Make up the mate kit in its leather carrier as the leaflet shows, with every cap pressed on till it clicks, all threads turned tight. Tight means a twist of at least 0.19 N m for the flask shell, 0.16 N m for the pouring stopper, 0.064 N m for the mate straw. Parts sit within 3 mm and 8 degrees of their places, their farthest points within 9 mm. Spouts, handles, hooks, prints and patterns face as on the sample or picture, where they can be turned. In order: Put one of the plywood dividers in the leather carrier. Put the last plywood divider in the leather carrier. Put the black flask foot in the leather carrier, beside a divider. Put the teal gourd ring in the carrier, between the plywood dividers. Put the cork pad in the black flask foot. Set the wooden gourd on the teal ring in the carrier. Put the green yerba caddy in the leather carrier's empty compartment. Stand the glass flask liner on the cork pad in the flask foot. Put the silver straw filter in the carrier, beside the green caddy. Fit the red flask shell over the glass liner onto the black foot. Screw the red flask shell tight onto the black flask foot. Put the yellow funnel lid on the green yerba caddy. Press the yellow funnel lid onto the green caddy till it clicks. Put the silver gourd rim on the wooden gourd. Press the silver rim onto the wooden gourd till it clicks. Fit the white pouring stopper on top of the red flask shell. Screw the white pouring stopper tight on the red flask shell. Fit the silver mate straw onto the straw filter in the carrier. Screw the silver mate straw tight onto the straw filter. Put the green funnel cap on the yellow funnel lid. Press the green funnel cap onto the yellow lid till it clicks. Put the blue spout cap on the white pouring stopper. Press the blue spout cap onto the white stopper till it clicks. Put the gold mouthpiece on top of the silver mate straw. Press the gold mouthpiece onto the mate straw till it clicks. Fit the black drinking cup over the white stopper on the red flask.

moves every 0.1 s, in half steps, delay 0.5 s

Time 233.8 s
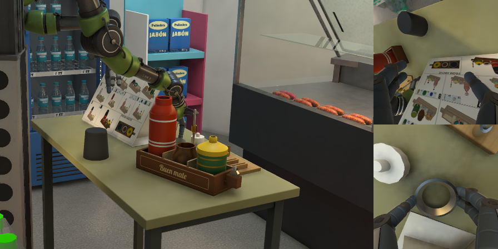C517 R496669749500600500463500407066t500459645i512541646m488542647e438569679 L435624762515591460468542585104t500561645i512440647m488440647e347561754

R511426394500468504500
R530434392499474502500
R543440392499478502500
R554446393499484502500
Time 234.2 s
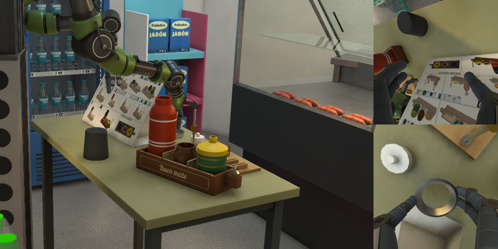C517 R494657744499600500475500403066t500459645i512541647m488542647e431573671 L435624762515591460468542585104t500561645i512440647m488440647e347561754

R562450394499488502500
R566454394
R568456395498500499500
R562460390498508499500
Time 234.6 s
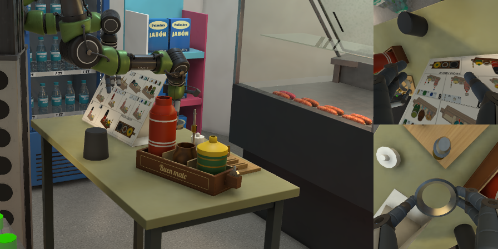C517 R495644727497600501494500400066t500459645i512541647m488542647e425575662 L435624761515591460468542585104t500561645i512440647m488440647e347561754

R555464386499514497500
R534472383499524497500
R509486384497532496500
R479506395497538496500
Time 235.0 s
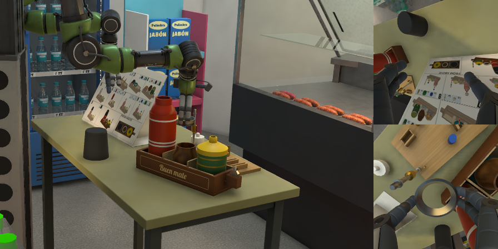C517 R505636709497600501502501400066t500459645i512541647m488542647e427575659 L435624761515591460468542585104t500561645i512440647m488440647e347561754

R459526412497542496500
R453546437499540497500
R458556459498536499500
R470552479498526499500
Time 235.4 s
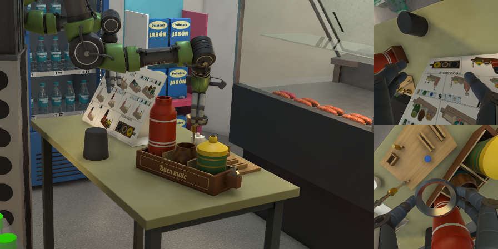C517 R515629690498600501495501400066t500459645i512541647m488542647e430575657 L435624761515591461468542585104t500561645i512440647m488440647e347561754

R483542489498518499500
R493526496
hold
hold
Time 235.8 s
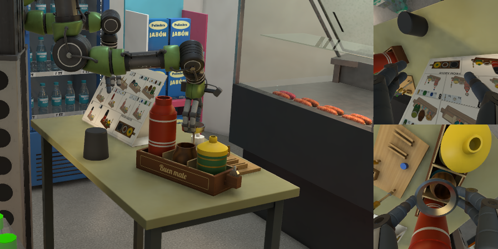C517 R510633674499600501472500404066t500459645i512541647m488542647e419576654 L435624761515591461468542585104t500561645i512440647m488440647e347561754

hold
hold
R499502502
R501506503497500501500
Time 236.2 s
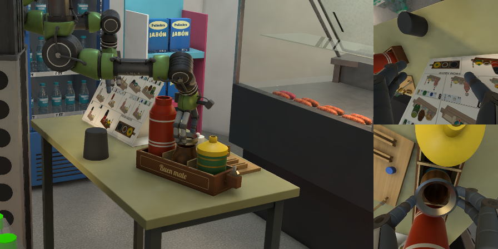C517 R507640671500600500459500409066t500459645i512541647m488542647e414576654 L435624761515591461468542585104t500561645i512440647m488440647e347561754

R501512503
R501514503
R500514500
R498512499
R498508499
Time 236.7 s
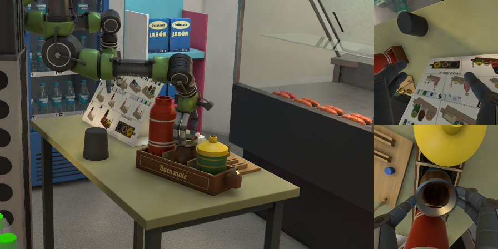C517 R506641672500600500459500409066t500459645i512541647m488542647e414576654 L435624761515591461468542585104t500561645i512440647m488440647e347561754

hold
hold
hold
Rt500510499i500491499m500490499
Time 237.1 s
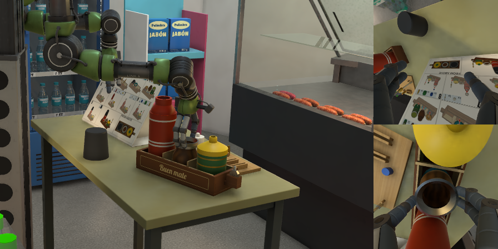C517 R507644672499600499459499409066t500459645i512541647m488542647e414576654 L435624761515591461468542585104t500561645i512440647m488440647e347561754

Rt500503500i500497500m500497500
Rt500499500i500501500m500501500
Rt500498500i500502500m500502500
Rt500497500i500503500m500503500
Rt500496500i500504500m500504500
Rt500492500i500507500m500507500
Ri500506500
hold
Rm500501500
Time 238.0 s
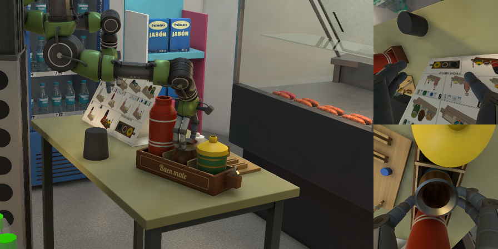C517 R507645672499600499459499409071t500456645i512544647m488544647e415576654 L435624761515591461468542585104t500561645i512440647m488440647e347561754

Rt500499501
R498490499
R498480499501500498500
R496472498503500499500
R496470498503500499500
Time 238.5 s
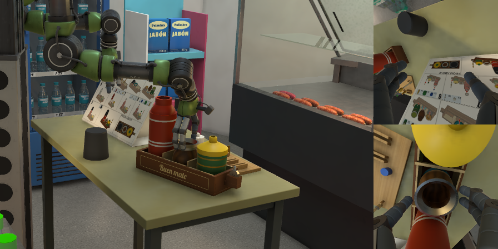C517 R507645672499600499459499409085t500448645i512550647m488551647e415576654 L435624761515591461468542585104t500561645i512440647m488440647e347561754

hold
R498488499
hold
hold
hold
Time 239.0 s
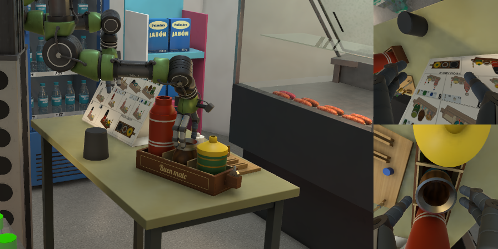C517 R507642672500600499459499409086t500448646i512550647m488551647e414576654 L435624761515591461468542585104t500561645i512440647m488440647e347561754

Rt500503500i500496500m500496500
Rt500511500i500488500m500488500
Rt500511500i500488500m500488500
Rt500511500i500490500m500490500
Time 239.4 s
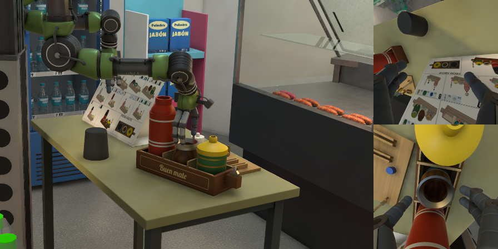C517 R506640672500600500459500409086t500448646i512550647m488551647e413576654 L435624761515591461468542585104t500561645i512440647m488440647e347561754

Rt500504500m500495500
Rt500500499i500499500m500499500
Rt500507498i500494499m500494499
Rt500503500i500499500m500499500
R499500502t500508499i500494499m500494499
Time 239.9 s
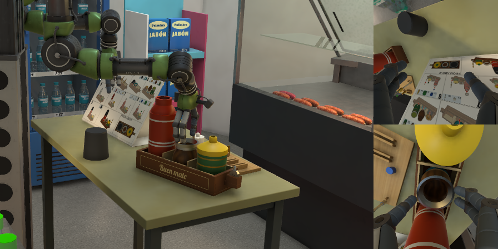C517 R506640672500600500459500409065t500457646i512540647m488540647e413576654 L435624761515591461468542585104t500561645i512440647m488440647e347561754

R497506501t500499500i500502500m500501500
R497514501t500498500
R496520498t500497501
R496522498
R496526498i500501501m500501501
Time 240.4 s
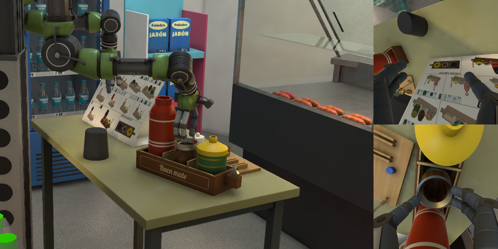C517 R506640672500600500459500409053t500464645i512534646m488535646e413576654 L435624761515591461468542585104t500561645i512440647m488440647e347561754

R496532500t500499500
R494538499m500502501
R494542499502500501500t500498501m500502502
R492544498i500501502
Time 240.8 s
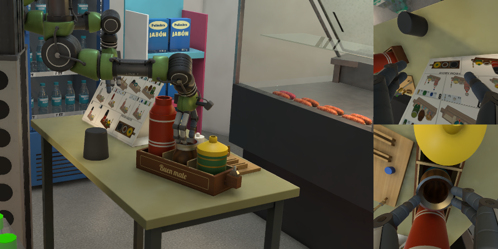C517 R506641672500600500459500409054t500464645i512535646m488535646e413576654 L435624761515591461468542585104t500561645i512440647m488440647e347561754

hold
R493546496t500497501m500502503
R493548496
R505504498500500500500i500501503
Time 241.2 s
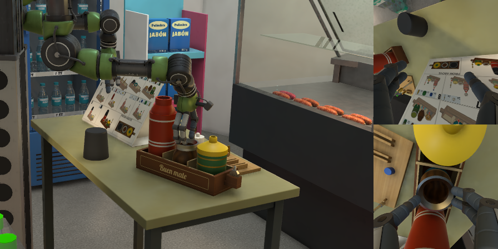C517 R506641672501600499459499409054t500464645i512536645m488535645e414576654 L434624762516591461468543585104t500561645i512440647m488440647e347561754

hold
Rm500503503 L505500498
Ri500501501
hold
R498506499t500501500m500497501
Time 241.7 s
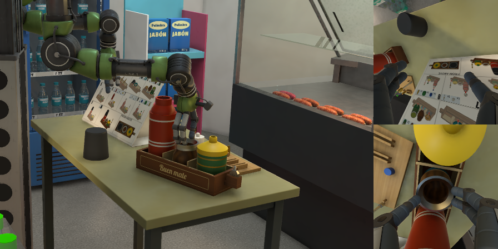C517 R506642672501600498459499409054t500464645i512535645m488535645e414576654 L434624762516590460468543585104t500561645i512440647m488440647e347561754

R500504500i500499499m500494501 L500500500
R500502500m500493500
R501500498m500492499
R499498497i500500499m500493499
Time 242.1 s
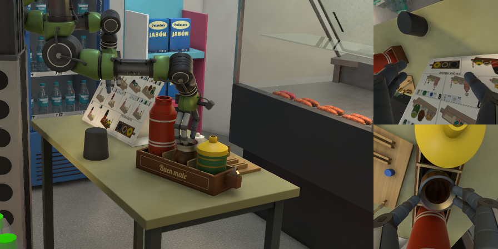C517 R507641672500600497459498409060t500462646i512538648m488540648e414576654 L435624761515591461468542585104t500561645i512440647m488440647e347562754

Rt500501500m500494499
hold
R496500500503500499500
R493500501504500502500m500501500
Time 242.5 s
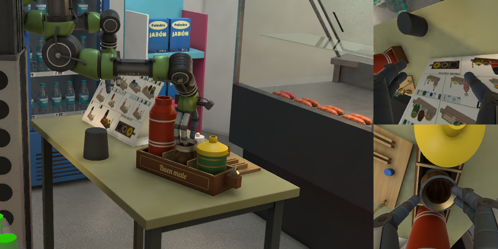C517 R507641672501600498459498409059t500462646i512536648m488540648e414576654 L434624761516591461468542585104t500561645i512440647m488440647e347562754

R489500499m500503500
R490500497504498502500
R492500498
hold
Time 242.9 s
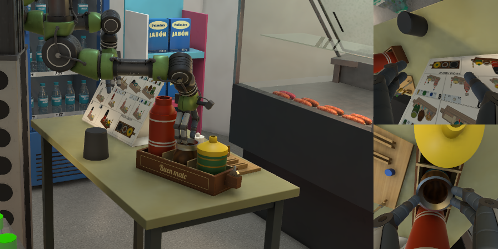C517 R507641671501600498459499409055t500463646i512536647m488533647e414576654 L435624761515591461468542585104t500561645i512440647m488440647e347562754

hold
hold
hold
hold
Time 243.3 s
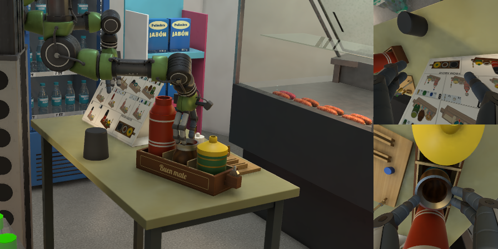C517 R506641671500600500459500409055t500463646i512536647m488535647e413576654 L435624761515591461468542585104t500561645i512440647m488440647e347561754

hold
R498496499
R498488499
R498478499
R500476500
R500476500
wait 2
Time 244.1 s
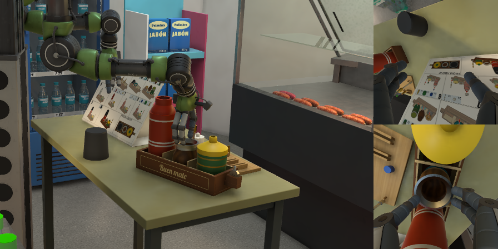C517 R505641671500600501460501409055t500463646i512536647m488535647e413576654 L435624761515591461468542585104t500561645i512440647m488440647e347561754

hold
hold
L501490494495496497500t500491500i500507500m500508500
L507478486489494495500t500487500i500511500m500511500
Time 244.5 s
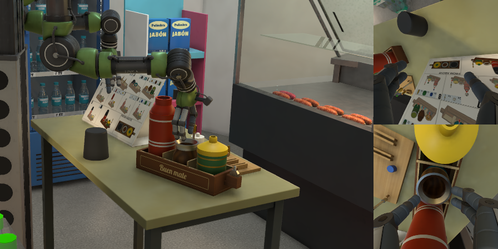C517 R505637671500600501460501409055t500463646i512536647m488535647e412576654 L435624761515591461468542585104t500561645i512440647m488440647e347561754

L522458464481488488500t500487500i500511500m500511500
R498498499 L541442445479484485500t500488500i500511500m500511500
L561430432477480484500t500494500i500510500m500510500
L576428428477478484500t500495500i500504500m500505500
L589430435479478483500t500499500i500500499m500500499
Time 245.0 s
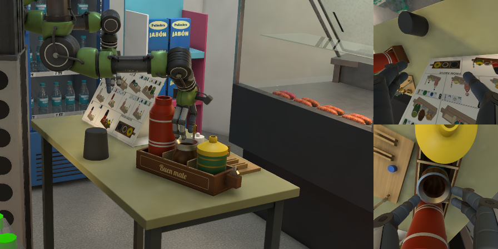C517 R505636671500600501460501409055t500463646i512536647m488535647e412576654 L435623761516590459467544584096t500557645i512444647m488444647e347561754

L598434442482476482500t500494500i500503500m500503500
L608440453484476483500t500498500i500503500m500503500
L614446463486474484500t500494500i500505500m500505500
L622454476487474485500t500501500i500501500m500501500
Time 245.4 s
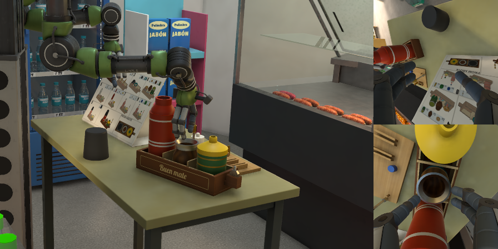C517 R505636671500600501460501409055t500463646i512536647m488535647e412576654 L443613752528583452463556574070t500544645i512457647m488457647e347562757

L625462487491472487500
L629472502495472488500
L630484513498470490500
L627500528501468494500
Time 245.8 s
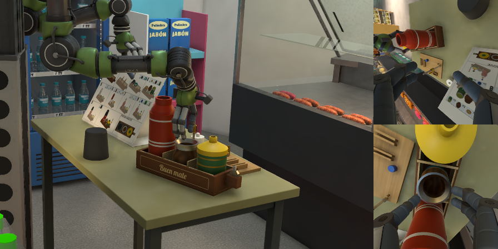C517 R505636671500600501460501409055t500463646i512536647m488535647e412576654 L458603743541575449460566564064t500540645i512459647m488459647e357568765

L625514536505464498500
L614534544506462505500
L606554548508460511500
L588574548509460518500
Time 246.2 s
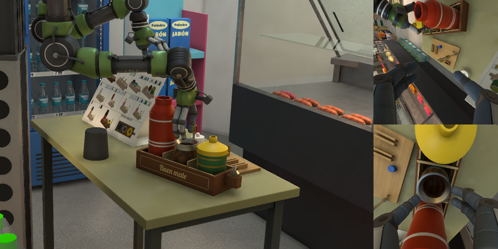C517 R505636671500600501460501409055t500463646i512536647m488535647e412576653 L483596740556568453456573552063t500541645i512460647m488460647e375574765

L569590546511462523500
L547602537510464530500
L530610529508466533500
L517618520504470536500
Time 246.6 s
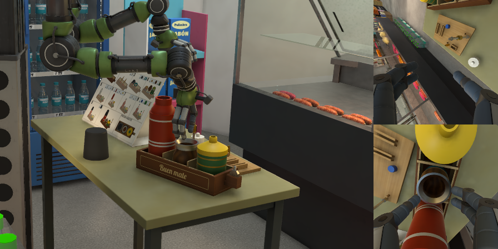C517 R505636671500600501460501409055t500463646i512536647m488535647e412576653 L504599747565569468445571544064t500541645i512460647m488460647e394576763

L507624513504472538500
L499628506501474538500
L493628501500476540500
L492620498497480537500
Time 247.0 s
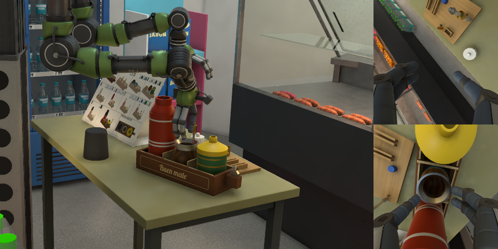C517 R506636671500600501460501409055t500463646i512536647m488535647e412576653 L516615755559579486427560533064t500541645i512460647m488460647e409575762

L492606498497486532500
L492580498497490523500
L492554498498494517500
L494528499
